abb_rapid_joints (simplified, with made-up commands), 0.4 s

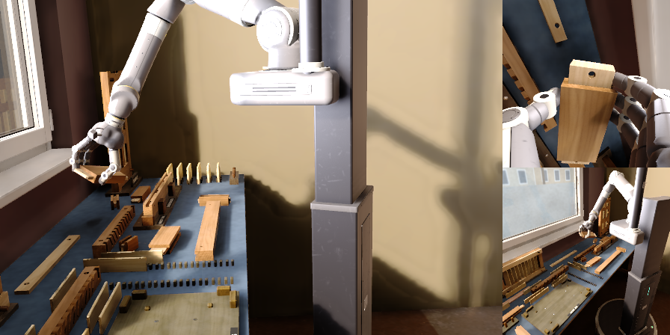R joints 15 60 19 98 -53 1 39, 723 56 193, 42 21 -88, 90 3 44, 69, tips 0 -46 175, 30 43 177, 0 46 178, -30 43 178. Torso joints 979. Base. Camera -411 1313 529, 40 -89 -21, -92 -40 -4
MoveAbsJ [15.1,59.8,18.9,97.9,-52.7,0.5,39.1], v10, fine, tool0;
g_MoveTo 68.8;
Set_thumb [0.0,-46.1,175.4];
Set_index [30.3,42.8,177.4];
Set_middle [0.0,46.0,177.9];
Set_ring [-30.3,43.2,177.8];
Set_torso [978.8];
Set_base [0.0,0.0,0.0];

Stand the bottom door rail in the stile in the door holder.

MoveAbsJ [10.8,54.1,8.0,109.2,-35.3,-25.8,50.2], v150, fine, tool0;
g_MoveTo 53.9;
Set_thumb [0.0,-20.9,170.3];
Set_index [30.3,30.8,175.6];
Set_middle [0.0,29.0,175.9];
Set_ring [-30.3,30.3,175.7];
